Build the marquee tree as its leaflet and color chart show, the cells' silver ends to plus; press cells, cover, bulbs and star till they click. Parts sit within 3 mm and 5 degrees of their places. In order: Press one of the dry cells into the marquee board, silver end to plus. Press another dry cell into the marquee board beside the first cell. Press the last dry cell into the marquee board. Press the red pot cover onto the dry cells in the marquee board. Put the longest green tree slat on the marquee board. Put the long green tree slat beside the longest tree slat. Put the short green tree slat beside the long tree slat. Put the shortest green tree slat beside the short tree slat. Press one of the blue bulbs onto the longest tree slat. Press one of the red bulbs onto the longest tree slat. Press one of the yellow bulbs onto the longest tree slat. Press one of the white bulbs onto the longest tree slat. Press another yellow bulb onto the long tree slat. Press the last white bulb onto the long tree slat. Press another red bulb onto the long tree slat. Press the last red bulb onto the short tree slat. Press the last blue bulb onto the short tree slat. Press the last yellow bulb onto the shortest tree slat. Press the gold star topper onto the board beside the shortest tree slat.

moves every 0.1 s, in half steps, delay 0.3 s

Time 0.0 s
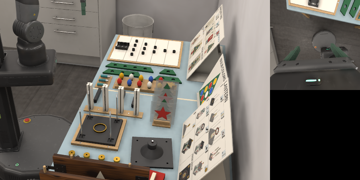C535 R434703725500600500510500400110e370600675

hold
B501497499
B502489495
B503478490
B505467485
B507457481
B508449477
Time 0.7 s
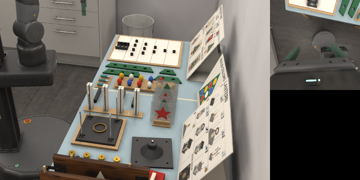C535 R436703722500600500509500400110e371600674

B509443474
B510438471
B510435470
B510434470
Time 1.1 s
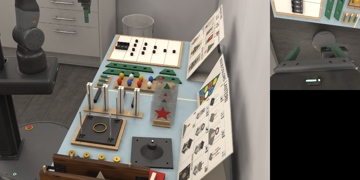C535 R443703697500600500503500400110e375600655

B510434470
B509437471
B508442473
B508448476
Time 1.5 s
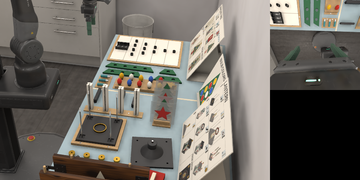C535 R451703666500600500495500400110e380600627

B507456480
R500500502 B506465484
B504475489
B502486494
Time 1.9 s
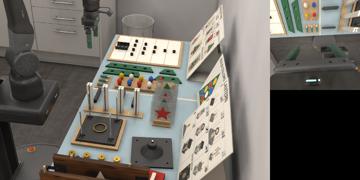C535 R456703630500600500486500401110e382600600

hold
hold
hold
hold
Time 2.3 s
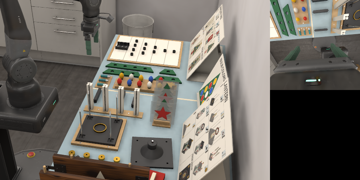C535 R457703618500600500483500401110e382600587

hold
R502512506
R508530516
R513556532
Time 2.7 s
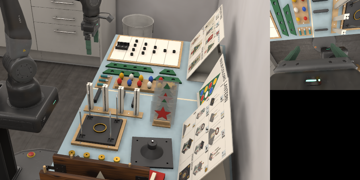C535 R457703618500600500483500401110e382600588

R519576545500500500460
R521588551500500500460
R521590553502500500460
R521590553
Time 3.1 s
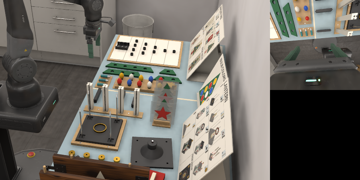C535 R459712624500600500483500401110e387601592

R521590553502500498460
R521588551500500498460
R519578545500500500460
R513558532502500500460
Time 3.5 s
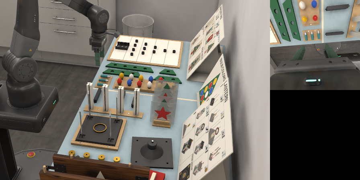C535 R464731635499600500483500401070e404605606

R507536520502500498460
R502516508502500498478
hold
hold
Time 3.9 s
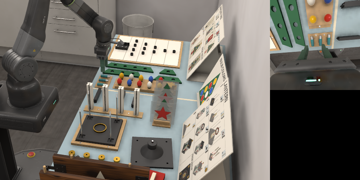C535 R467747644500600500483500401036e418612620

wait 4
R498498498
hold
hold
R502510504500502500500
R504526508
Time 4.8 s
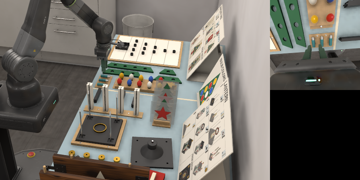C535 R467748644500600500483500401025e419613622

R504542506
R502548502
R500540500
R498526498500500500500
R498512498
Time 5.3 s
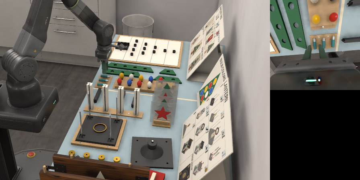C535 R468753646500600500482500402025e422616625

hold
hold
R498498498500500500475
R498500498
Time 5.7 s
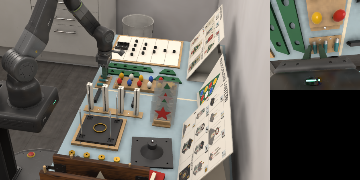C535 R468760646500600500482500402025e426620629

hold
hold
hold
hold
R500484500
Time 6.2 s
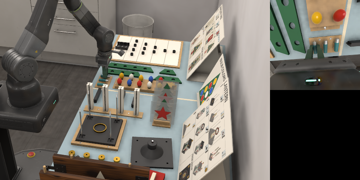C535 R468760646500600500482500402013e426620629

R502466504500504500500
R505448522500514500500
R513442546500526500500
R522450573500540500500
R528466589500550500500
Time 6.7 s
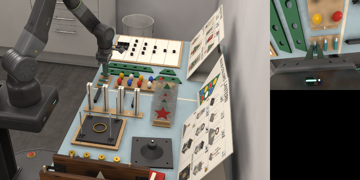C535 R469755647500600500480500402013e425618628

R530478597500556500500
R529484601500556500500
R529486601502556500500
R531486599502558498500
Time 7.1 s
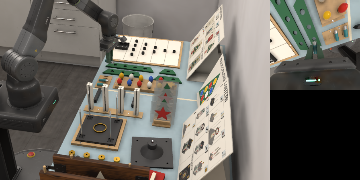C535 R474746663500600499450499413013e421618630

R531484599502558498500
R529484601500556500500
R529486601500556500500
R531488601502558498500
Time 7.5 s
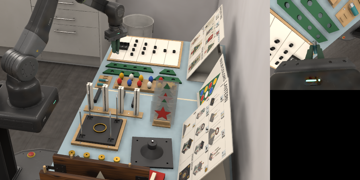C535 R480743686500600499418499442013e424624640

R529490599502558498500
R530496597502556500500
R526514587500548500500
R520530571500540498500
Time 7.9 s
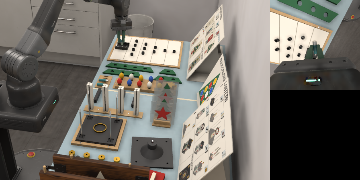C535 R487740708500600499402500482013e427635651

R511534540502524498500
R504528514502510500500
R500516500
hold
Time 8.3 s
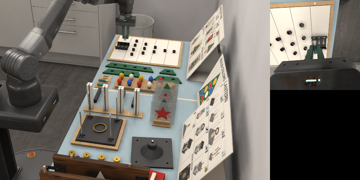C535 R492744725500600499401500515013e432650663

hold
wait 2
R500506498500500498500
R500516498502500498500
R500524498
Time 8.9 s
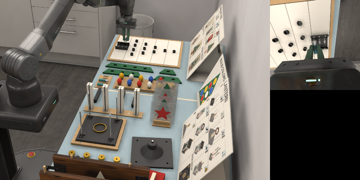C535 R493748726499600500401499517013e433654665

R500526498
R500522498
R498514500
R498506500
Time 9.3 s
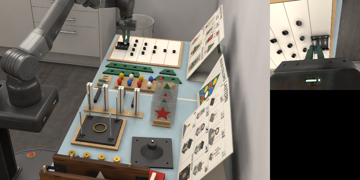C535 R493751726500600500401500517013e433655665

hold
hold
hold
R500504498
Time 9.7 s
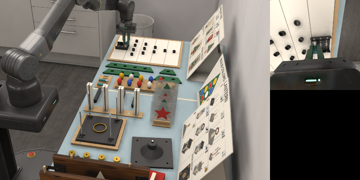C535 R493755726500600500401500517013e434657666

R500510498
R498510498
R498508498
R498510498
R498514498
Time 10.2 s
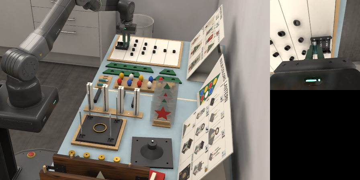C535 R493756726500600500401500517013e434657666

R498518498
R498516498
R498514498
R498512498
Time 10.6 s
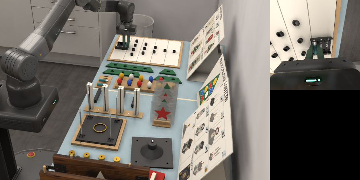C535 R493758726500600501401500517013e434658667

R498504498
R498496498
R498494498
hold
hold
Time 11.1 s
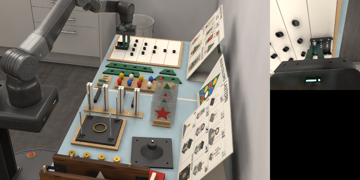C535 R493758726500600501401500517013e434658667

R498494498500500500510
R498494498500500500507
hold
hold
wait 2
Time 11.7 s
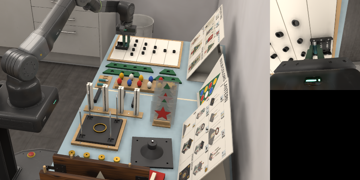C535 R493758726500600500401500517013e434658667

R500490498
R498474498
R494456486500494500500
R487446466500482500500
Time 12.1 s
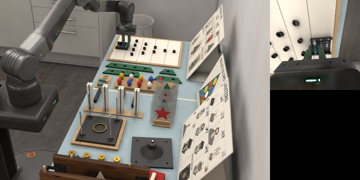C535 R493757726500600500401500517020e434658667

R482452438500468500500
R474470411500456500500
R469488395500450500505
R467500391500446500500
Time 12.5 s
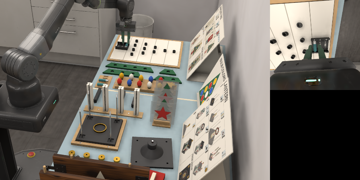C535 R492750723500600500401500511020e432651663

R467504391498446500500
R467506391498446500500
R467506393500446500500
R469504391500446500500
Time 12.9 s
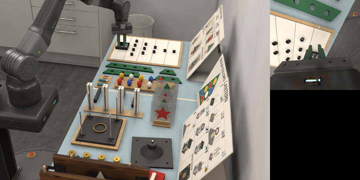C535 R486746702500600501403500475020e428635651

R467504391498446500500
R467506393498446500500
R467506393498446500500
R469504391498446500500
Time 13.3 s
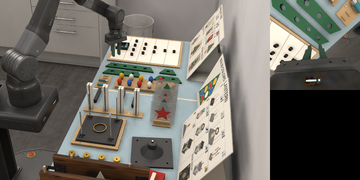C535 R479748679500600501421501439025e425625639

R469504393500448500500
R471506399500450500500
R474504417498458500500
R481502444498472500500
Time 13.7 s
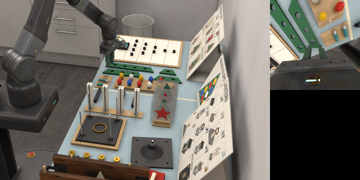C535 R473749656500600500452500412025e422617628

R489500468498484500500
R496500486
hold
hold
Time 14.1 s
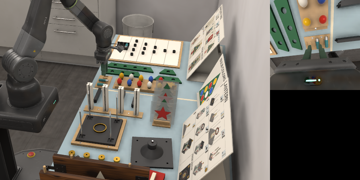C535 R467750638500600501480501402025e421613620

hold
R496510500
R496520500502500500500
R496532500
R498538498
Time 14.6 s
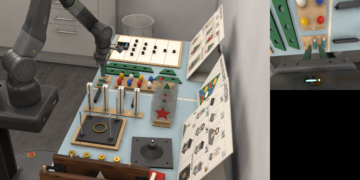C535 R467750637500600500483500401025e421613620

R498532498
R500520498
hold
hold
